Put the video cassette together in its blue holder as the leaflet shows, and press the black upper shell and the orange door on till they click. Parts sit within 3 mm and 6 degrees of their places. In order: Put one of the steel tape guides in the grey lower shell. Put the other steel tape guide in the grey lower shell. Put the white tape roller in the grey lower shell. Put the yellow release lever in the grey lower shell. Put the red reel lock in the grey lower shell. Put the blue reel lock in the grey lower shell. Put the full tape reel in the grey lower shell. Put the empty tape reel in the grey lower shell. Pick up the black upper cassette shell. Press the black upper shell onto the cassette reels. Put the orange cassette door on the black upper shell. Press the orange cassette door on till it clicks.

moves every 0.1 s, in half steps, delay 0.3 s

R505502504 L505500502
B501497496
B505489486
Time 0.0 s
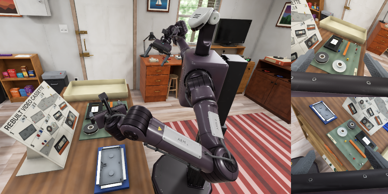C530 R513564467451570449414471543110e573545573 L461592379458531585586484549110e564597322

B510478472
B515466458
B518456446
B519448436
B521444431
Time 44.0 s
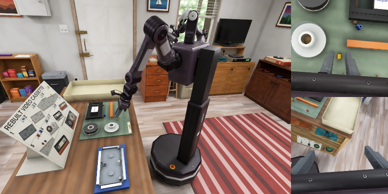C530 R537564573431571482449471581110e644545631 L458649440457590491480500598024e519515431

L503512498
L503510498
hold
hold
L506500499501500502476
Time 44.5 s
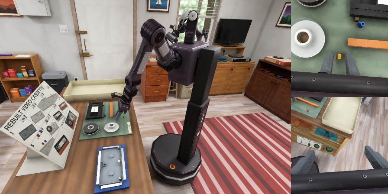C530 R537564573431571482449471581110e644545631 L458653440457590491480500598024e516518430

hold
hold
hold
hold
hold
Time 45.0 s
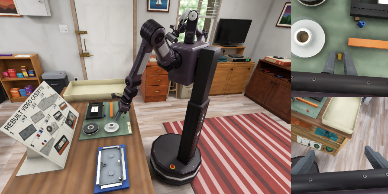C530 R537564573431571482449471581110e644545631 L458653440456589491479500598010e515519429

L503498498
L503482498
L500464491
L487454468
L472454442
L462464420
L460476408
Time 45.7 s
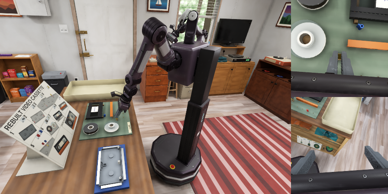C530 R537564573431571482449471581110e644545631 L457649440456589491479500598007e519515431

L463484401
L471490399
L483494397
L492494396
L501496396
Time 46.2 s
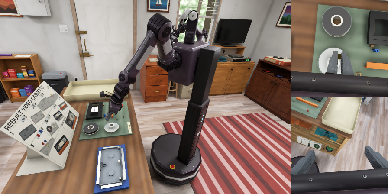C530 R537564572431571482449471581110e643544631 L447641419456590492479499598007e523513432

L509500394
L521504394
L530504398
L539506402
L545508408
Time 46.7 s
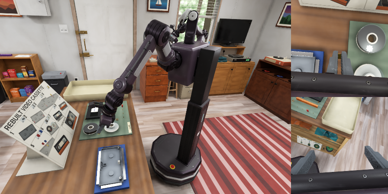C530 R538564573431570482449471581110e644545631 L444640390456590492480499598007e520519427

L546512419
L543516430
L537520447
L530522463
L521522479
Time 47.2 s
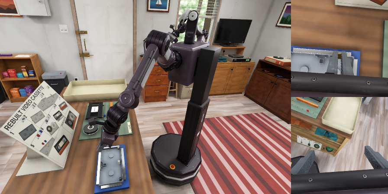C530 R538564573431571482449471581110e644545631 L453642364456590492480499598007e521528419

L510520494
L506512499
L504506500
hold
hold
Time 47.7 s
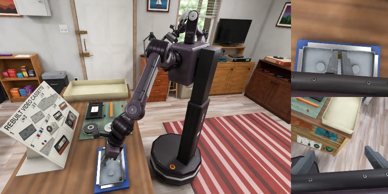C530 R538564572431571482449471581110e644545631 L458647355456589491480499598007e522535415

hold
hold
L505500502
L505500504
hold
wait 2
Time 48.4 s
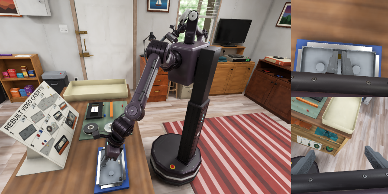C530 R537564573431571482449471581110e644545631 L458648355456589491479500598007e522536415

L507504501
L509508500499500498500
L507510501
L504508500
L504508500
L505508502
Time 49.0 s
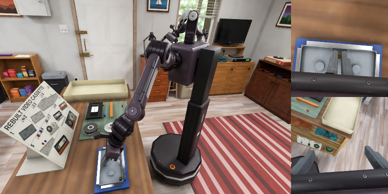C530 R538564573431571482449471581110e644545631 L459649355457590491479500598007e522536415

L505506502
hold
hold
hold
L504502500
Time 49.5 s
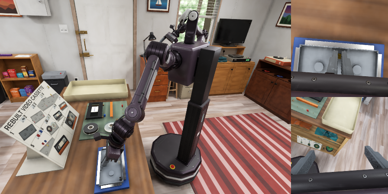C530 R537564573431571482449471581110e644545631 L459651355457590491479500598007e521537415

L504504500500500500510
L504504500500500500508
hold
hold
L504496503
L503482505500498500500
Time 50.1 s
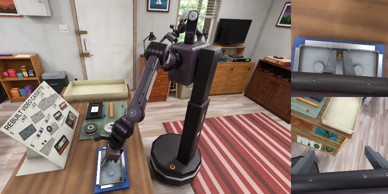C530 R537564573431571482449471581110e644545631 L459652355457590491479500598017e521538414

L499468510500494500500
L484462532500486500500e488478516
L468464557500480500511e483470523
L459470574500476500500e472472527
L456480582500474500500
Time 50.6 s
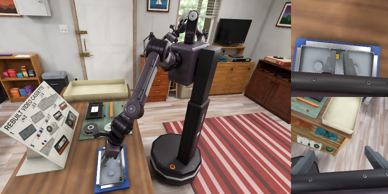C530 R537564572431571482449471581110e644545631 L458647356457590489476500597015e521534416

L459486587500472500500
L463490589500472500500
L467492592500474500500
L470492595500474500500
L477494593500474500500
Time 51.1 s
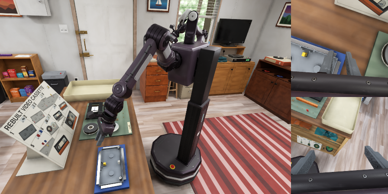C530 R537564573431571482449471581110e644545631 L446640378461590479453500588026e521522424

L483496597500474500500
L489498598500472500500
L494498600500472500500
L500500598500474500500
L507500599500474500500
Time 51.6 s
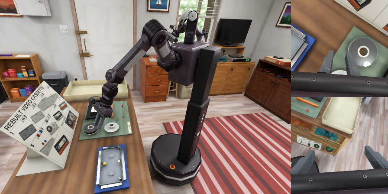C530 R537564573431571482449471581110e644545631 L439639405468590470432500573026e518519428

L515502600500472500500
L521502598500472500500
L528504599502472499500
L533504596500472500500e419564515
L541504594500472500500e418542541
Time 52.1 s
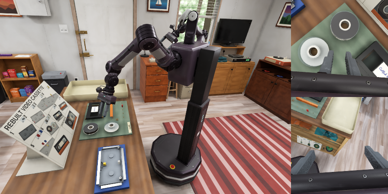C530 R537564573431571482449471581110e644545631 L440639433477590462415500553026e509524429

L545506592500472500500e422518565
L549510592500472500500e425500588
L550514589502472499500e435486605
L549516580502476499500e447488598
L546518566502480499500e455504580
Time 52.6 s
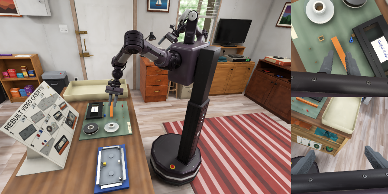C530 R537564573431570482449471581110e644545631 L450640458487590458404500529026e493530437

L538522552502482499500
L529524536502486499500
L518522520503490501500
L509516509501494502500
L506508503
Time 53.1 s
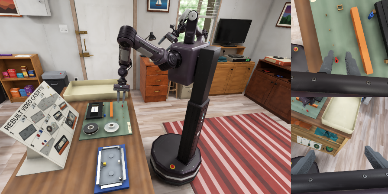C530 R537564573431570482449471581110e643544631 L461645476497590456400500509026e483528457

L505502502
hold
L504500500
hold
L503502501500498500500
L501504502500496500500
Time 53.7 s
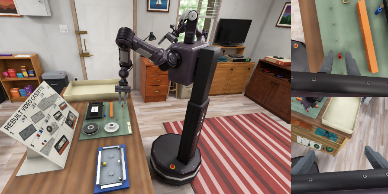C530 R537564573431570482449471581110e644544631 L463648478498590456400500505026e480530460

L503508501500496500500
L504512500
L504514500
L504514500
L504512500
L504508500
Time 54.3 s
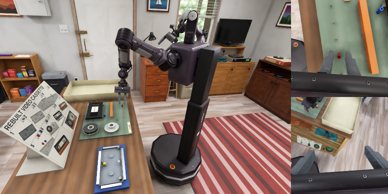C530 R537564573431570482449471581110e643544631 L462650478499590456400500503026e479531461

hold
hold
L506500499500500500474
hold
hold
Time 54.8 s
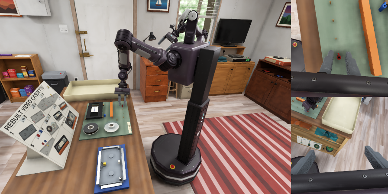C530 R537564573431570482449471581110e643544631 L462653478499590456400500503026e478533462

hold
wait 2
L504496500
L504482500
L505464493
L504454466
